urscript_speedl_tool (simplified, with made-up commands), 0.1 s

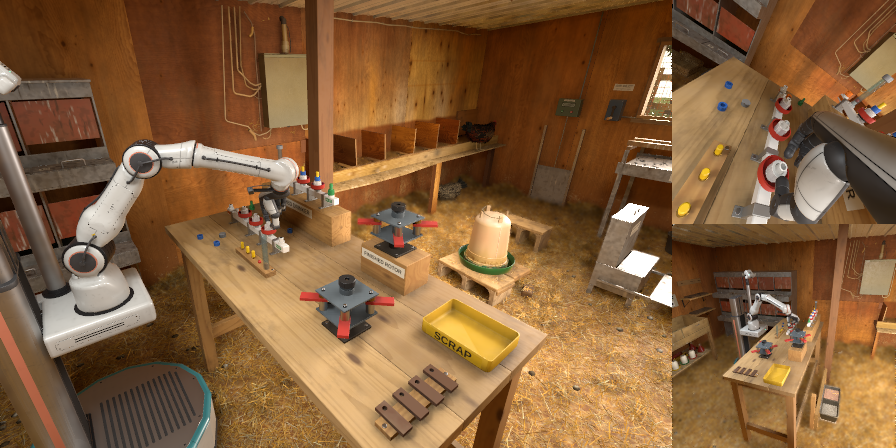R -258 572 1255, -2 100 4, -45 -4 89, 19, tips 21 37 155, 24 94 156, 9 61 105, -14 57 94, -31 56 85. Base. Camera 1522, 0 41 91, 100 0 0

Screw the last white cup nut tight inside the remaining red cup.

speedl(in_tool([0.007, -0.020, 0.004, 0.00, 0.00, 0.00]), a=5)
rq_move(223)
set_thumb([0.016, 0.000, 0.000])
set_index([0.000, 0.000, 0.000])
set_middle([0.000, 0.000, 0.000])
set_ring([0.000, 0.000, 0.000])
set_little([0.000, 0.000, 0.000])
set_base([0.000, 0.000, 0.00])
